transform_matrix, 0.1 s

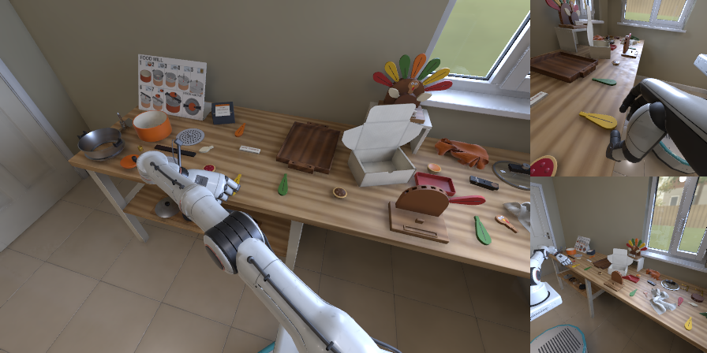R 580 513 869, 49 -6 -87, -2 -100 6, 30, tips 23 31 156, 23 102 158, 9 62 105, -14 58 93, -30 55 84. Base. Camera 18 182 1599, 66 19 -72, 28 -96 0
matrix: 0.872 -0.021 0.489 0.580 0.012 -0.998 -0.064 0.513 0.490 0.061 -0.870 0.869; gripper: 0.030; thumb: 0.023 0.031 0.156; index: 0.023 0.102 0.158; middle: 0.009 0.062 0.105; ring: -0.014 0.058 0.093; little: -0.030 0.055 0.084
base: 0.000 0.000 0.000

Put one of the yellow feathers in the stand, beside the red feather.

matrix: 0.872 -0.021 0.489 0.581 0.012 -0.998 -0.063 0.511 0.489 0.061 -0.870 0.868; gripper: 0.029; middle: 0.009 0.062 0.106; ring: -0.014 0.057 0.093; little: -0.030 0.055 0.085
